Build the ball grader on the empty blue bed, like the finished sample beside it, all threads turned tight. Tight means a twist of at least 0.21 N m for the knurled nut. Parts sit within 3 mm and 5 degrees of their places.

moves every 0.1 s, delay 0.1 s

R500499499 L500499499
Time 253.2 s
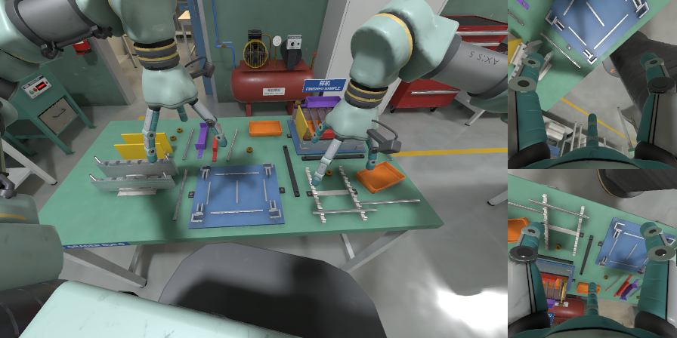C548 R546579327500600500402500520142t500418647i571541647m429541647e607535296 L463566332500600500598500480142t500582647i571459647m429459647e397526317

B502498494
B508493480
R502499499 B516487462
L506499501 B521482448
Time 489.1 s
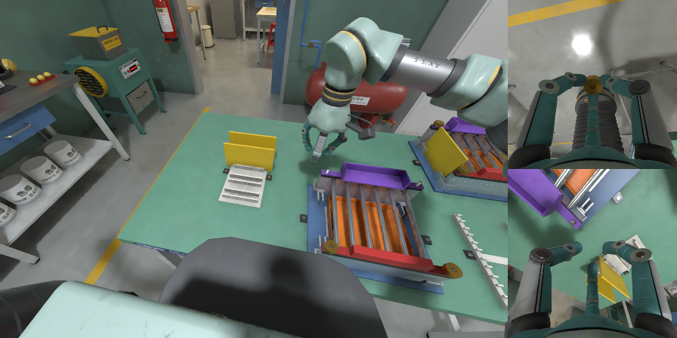C548 R542587342500600500401500489036t500474646i522513646m477513647e600536302 L301620289500600500484500599022t500521646i517492645m484493645e357561246

R529501507500497500500
R551503513500495500500t500497500
R566505518500494500500
R577506522500493500500
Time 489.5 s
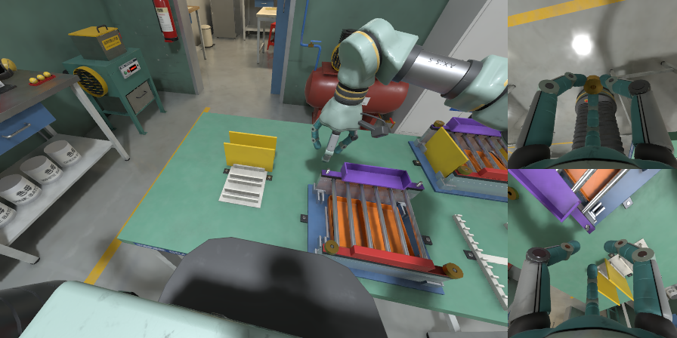C548 R556588346500600499401500485042t500470646i525514646m475514647e606536298 L301620289500600500484500599022t500521646i517492645m484493645e357561245

R581509523501492500500
R580517523501492500500
R576528521501492500500
R571541520500493500500
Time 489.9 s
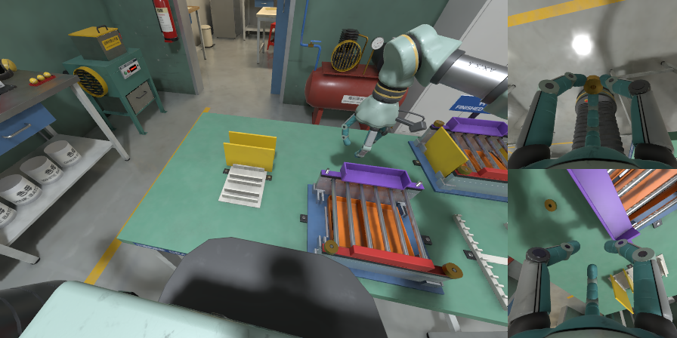C548 R578592354500600500403500477043t500470646i525514646m475514647e613537293 L301620289500600500484500599022t500521646i517492645m484493645e356561246

R564551518500493500500
R554559515501495499500
R543563511501496499500
R530556507501497499500
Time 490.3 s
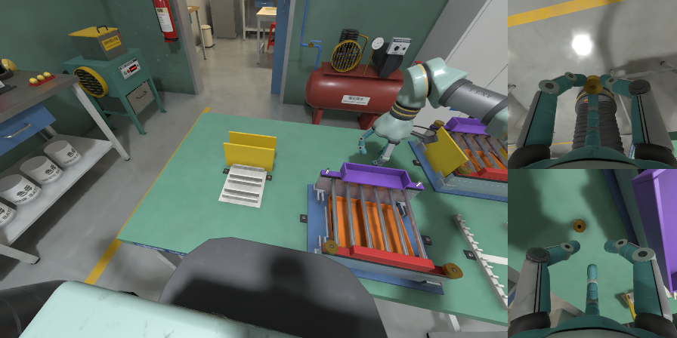C548 R600612360499600499405499470043t500470646i525514646m475514647e616549291 L301620289500600500484500599022t500521646i517492645m484493645e356561246

R519543504
R509525501
Lt500476487i479516485m521516485
hold
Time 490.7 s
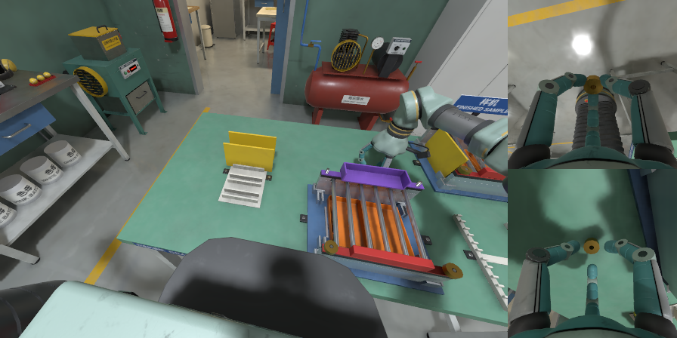C548 R605623361500600500405500468043t500470646i525514646m475514647e616555292 L301620289500600500484500599022t500521646i517492645m484493645e356561246

hold
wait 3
R500499500
hold
hold
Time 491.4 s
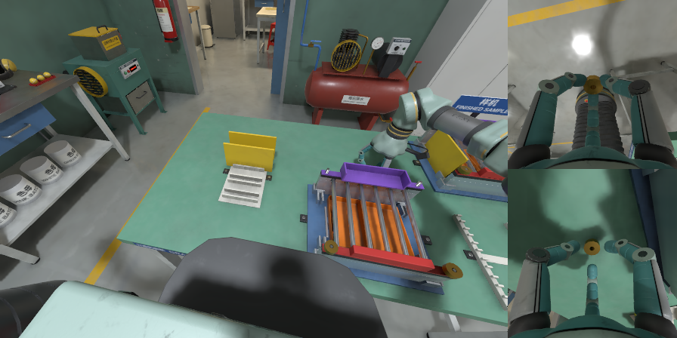C548 R605623362500600500405500468043t500470646i525514646m475514647e616555292 L301620289500600500484500599022t500521646i517492645m484493645e356561246

hold
R500506498
R500513499
R500518499
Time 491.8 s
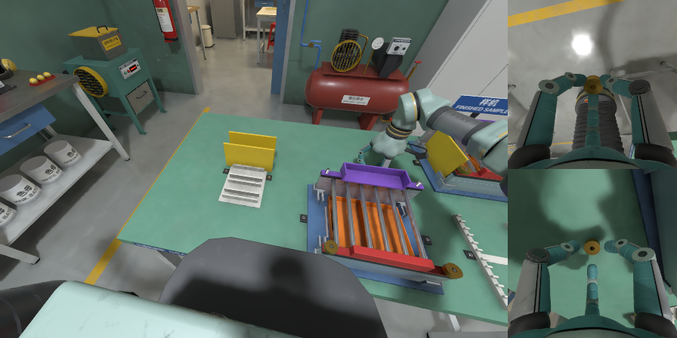C548 R605625362500600500405500468043t500470646i525514646m475514647e615557292 L301620289500600500484500599022t500521646i517492645m484493645e356561246

R500516499
R500511499
hold
hold
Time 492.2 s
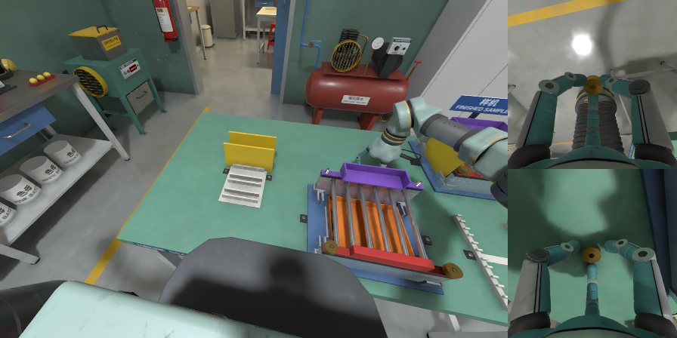C548 R605630362500600500405500468043t500470646i525514646m475514647e615559293 L301620289500600500484500599022t500521646i517492645m484493645e356561246

Rt500504500i497498500m504498500
Rt500512500i490495500m510495500 Li480516486m520516486
Rt500505499i493496498m507496498
Rt500502500i498499500m502499500
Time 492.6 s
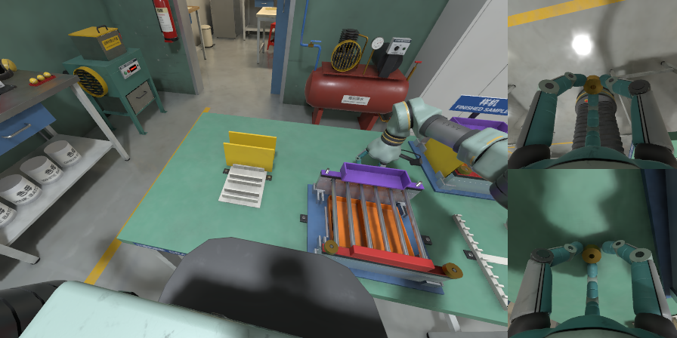C548 R605630362500600500405500468027t500478646i519511646m481511646e615559293 L301620289500600500484500599022t500521646i517492645m484493645e356561246

Rt500501499i499499499m502499499
Rt500512496i488493495m513493494
Rt500520491i477487487m523487486
Rt500523488i473484482m527484482
Ri475485483m525484483
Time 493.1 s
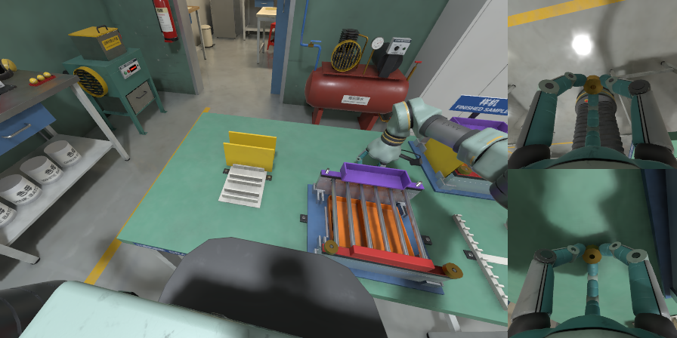C548 R605630362500600500405500468022t500480646i516510645m484510645e615559293 L301620289500600500484500599022t500521646i517492645m484493645e356561246

hold
hold
R502484497500497501500 L512494506500501500500
R503466494500493501500 L524491516500503500500
R505443487500483500500 L542485528500505500500
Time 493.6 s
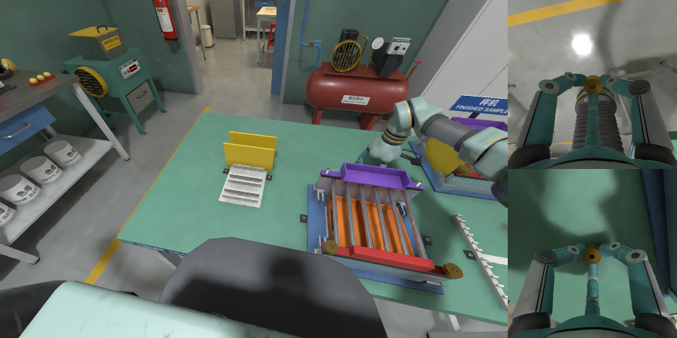C548 R605626361500600500406499466022t500480645i516510645m485510645e616557292 L303619291500600500485500599022t500521646i517492645m484493645e356561244

R507428479500472500500 L555482536500506500500
R511422468500457500500 L566480541500507500500e500500498
R514425459500445500500 L571480542500508500500e500501505
R516438452500436500500 L574480542501508500500e500502511
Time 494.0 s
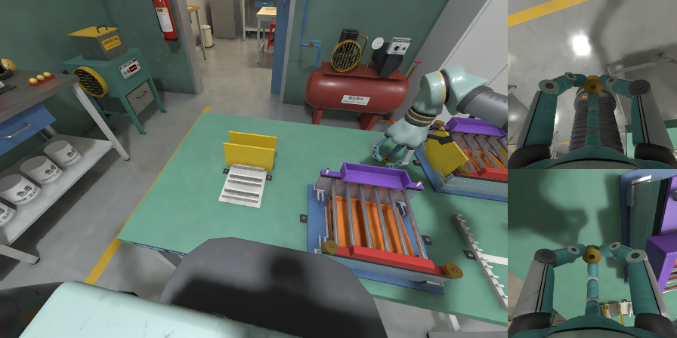C548 R608602353500600500428500430022t500480645i516510645m485510645e623542283 L323613304499600500493500600022t500521646i517492645m484493645e356561242

R517452449500432500500 L575480541501508499500
R517474449499431500500 L576481539500508499500
R517493452499434500500i476484483m523484484 L577482537500508499500
R514510461499446500500 L578483535500508499500e501492534
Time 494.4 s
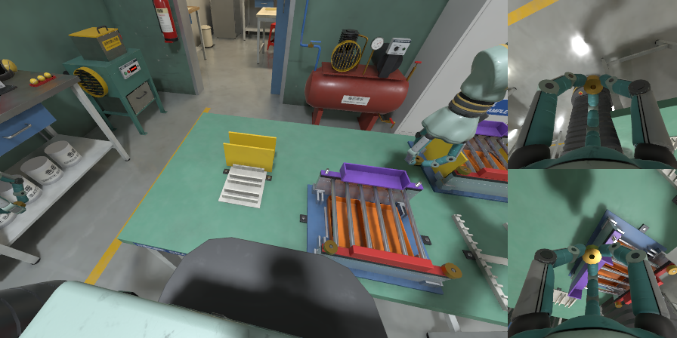C548 R613591337500600500498500400022t500480645i516510645m485510645e632534268 L348608318499600500502500600022t500521646i517492645m484493645e356560249

R510518472499462500500 L580484534500508499500e502490538
R505516484500479500500 L580484532500508500500e504487543
L581485530500508500500
R501502497500497501500 L581486528500508500500
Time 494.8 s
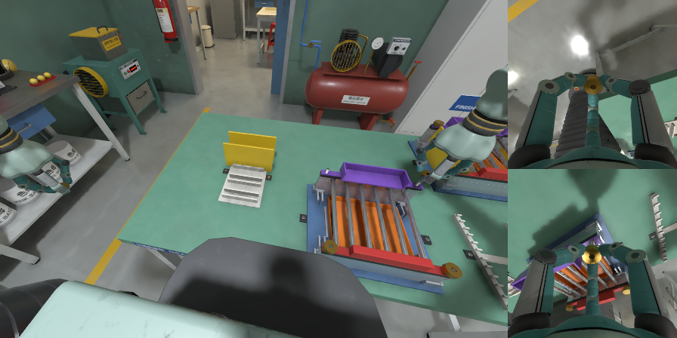C548 R615596329500600500531500405022t500480645i516510645m485510645e635535262 L374603329499600500512500599022t500521646i517492645m484493645e357555262

L582486526500508499500
R500499499 L582487523500507499500
R500499499500500500500 L583487521501507499500e523473558
L584488520501508499500
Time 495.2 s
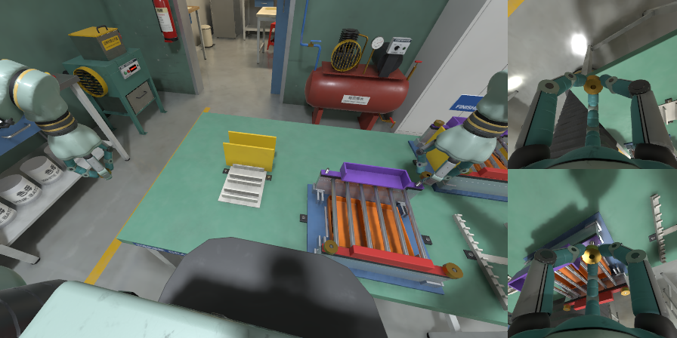C548 R615596329499600500532500405022t500480645i516510645m485510645e636535261 L401599338499600500520500598022t500521646i517492645m484493645e362548280

L584488519501508499500
L585490516500508499500
L585490514500508499500
L586491512500508499500t500476486m519517486
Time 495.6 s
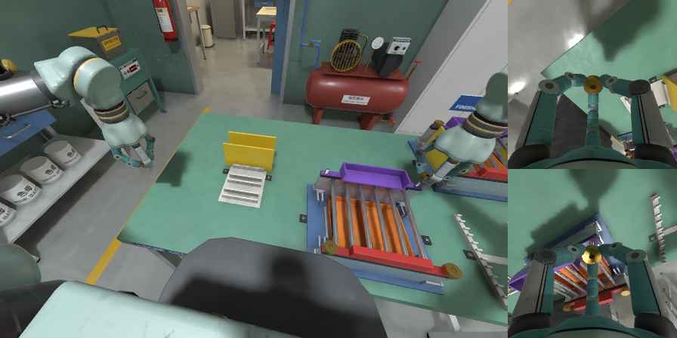C548 R615597329500600500532500405022t500480645i516510645m485510645e635536261 L429596344499600500529500596022t500521646i517492645m484493645e374540300

L586492511500508500500
L586492509500508500500
Ri476484484m523483485 L586493507500508500500
L586493505500508499500
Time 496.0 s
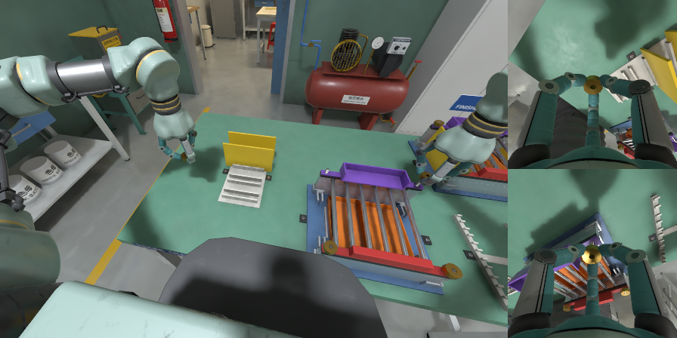C548 R615597329500600500532500405022t500480645i516510645m484509645e635536261 L458594347499600500538501592022t500520645i517492645m483493645e394536319

L586494502500508499500e573490539
L586495500500508499500e577492534
L586496499501508499500i481517486
L586496497501508499500
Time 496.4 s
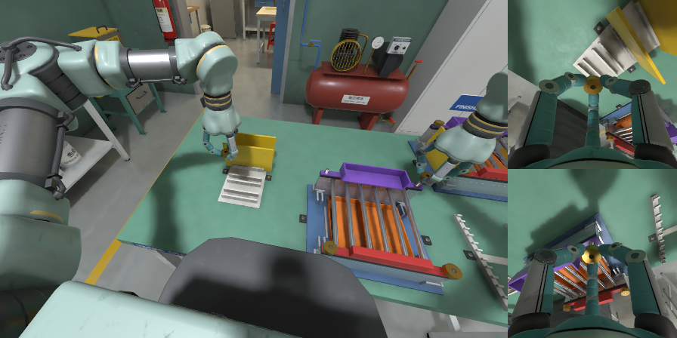C548 R615597329500600500532500405022t500480645i516510645m484509645e635536261 L483592348499600500545501589022t500520645i517492645m483493645e412533328

L586497495501508499500
L586498493500509499500
L585498491500509499500
L585499490500509500500
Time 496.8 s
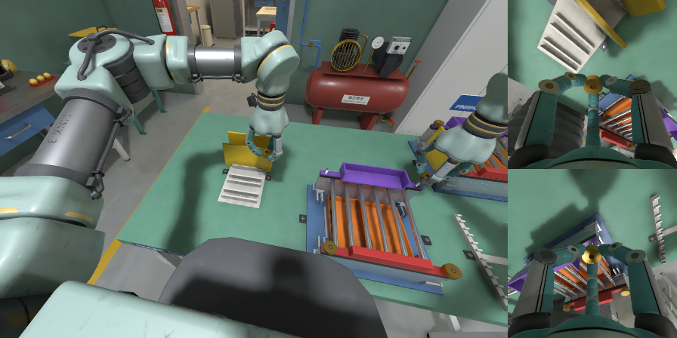C548 R615597329500600500532500405022t500480645i516510645m484509645e635536261 L516592347500600500555500583022t500520645i517492645m483493645e446532335

Ri477483484m523483483 L584500488501509500500
L582501486501509500500
L576502485501508499500
L558507488500506499500
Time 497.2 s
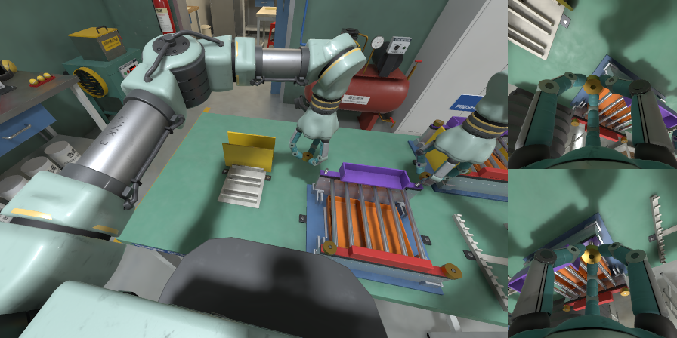C548 R615597329500600500532500405022t500480646i516509645m484509645e635536261 L543593343499600500563501577022t500520645i517492645m483493645e474532330

L537512491500504499500
L517511495
hold
hold
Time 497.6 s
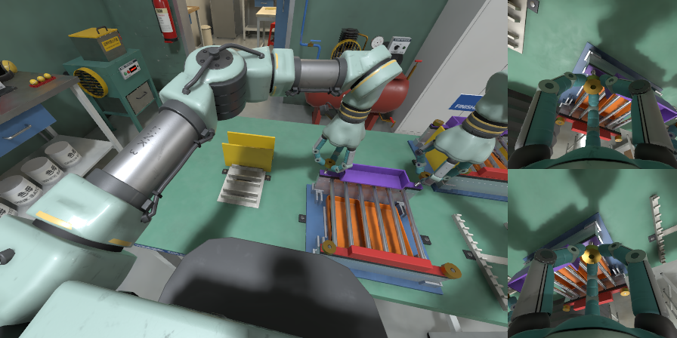C548 R615597329500600500532500405022t500480646i516509645m484509645e634535261 L553596341499600500566501575022t500520645i517492645m483493645e484535327

hold
hold
hold
hold
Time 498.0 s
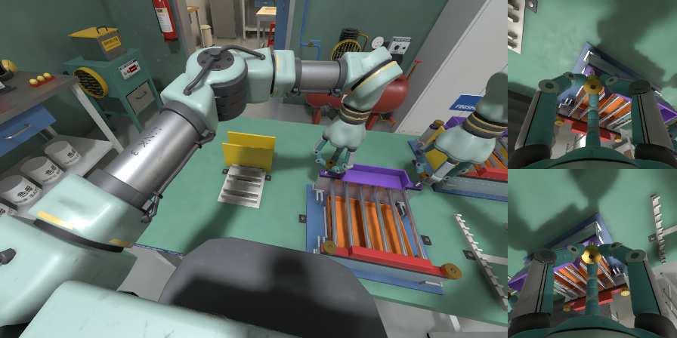C548 R615597329500600500532500405022t500480646i516509645m484509645e634535261 L553596341500600500566500575022t500520645i517492645m483493645e484535327

hold
R498498499 L496499500
hold
hold
R498498499
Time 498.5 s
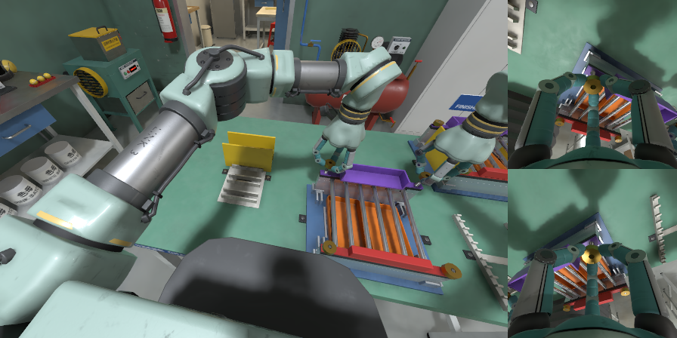C548 R615597329500600500532500405022t500480646i516509645m484509645e634535261 L553596341500600500566500575022t500520645i517492645m483493645e483535327

Ri478483485m523483484
hold
hold
R499500499 L498498499501500499500
R499502500 L498498499502500498500m520515486
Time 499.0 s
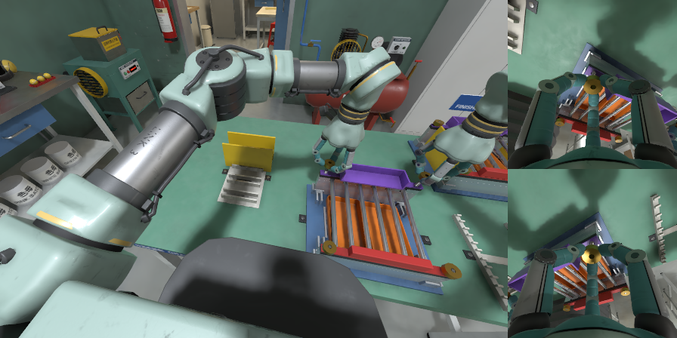C548 R614597329500600500532500405022t500480646i516509645m484509645e634535261 L553596341500600500566500575022t500520645i517492645m483493645e483535328

R499504499501500501500 L498500499
R498504499 L499502500
R498505499 L499504499
R499505499500500500500 L499505499
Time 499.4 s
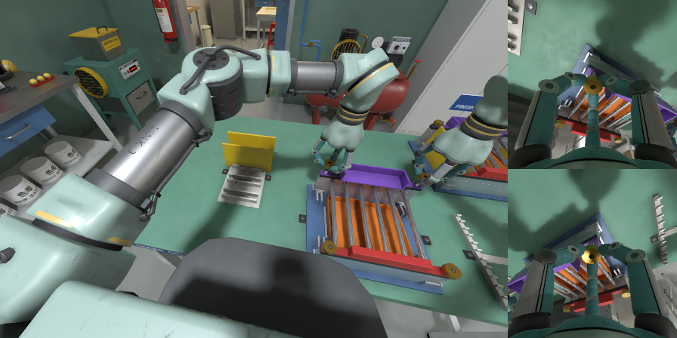C548 R614598329499600500532501405022t500480646i516509645m484509645e635537261 L553597341501600502566498575022t500520645i517492645m484493645e482536328

R499505499 L499506499
R499505499 L498506499
R499505499 L498506499
R499505499 L498505498
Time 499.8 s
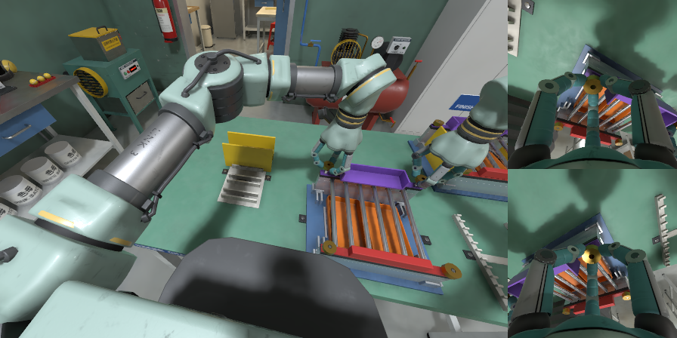C548 R614601329499600500532501405022t500480646i516509645m484509645e635538261 L553599341501600501566498575022t500520645i517492645m484493645e482537328

L499505499
L499505499
L498504499
hold
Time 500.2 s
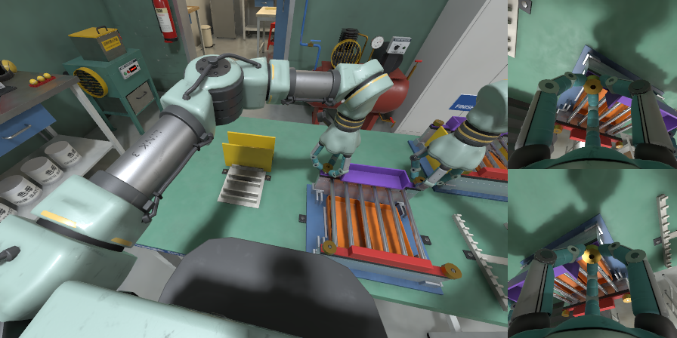C548 R615602329499600500532501405022t500480646i516509645m484509645e635538261 L553602341501600502566498575022t500520645i518492645m484493645e482539329

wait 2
R498499499t500515493i485488491m515488491 Lt500483492i487511492m513511492
Rt500504498i496497498m504497498 Lt500496499i497503499m503503499
Rt500499500i501500500m499500500 Lt500501500i501500500m499500500
Rt500498500i502501500m498501500 Lt500502500i502499500m498499500
Rt500497500i502501500m498501500 Lt500502499
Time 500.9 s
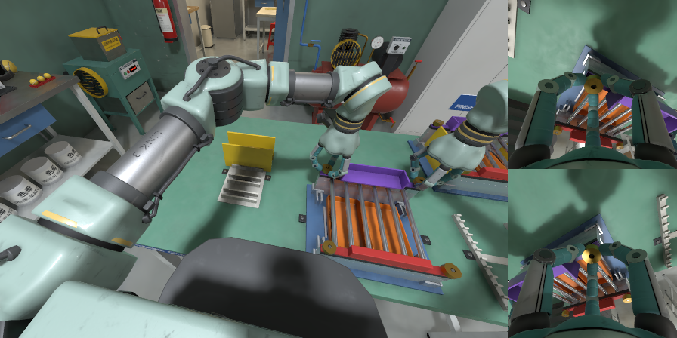C548 R614602329499600500532501405026t500478646i518510646m483510646e635538261 L553602341501600502566498575027t500524646i519492645m482492646e482539329

Rt500498500m498501500 Li502499500m499499500
L499499499i501499500
Rt500501500
R499495499t500501500 L499496499
R499486499500500499500 L500486499499501501500
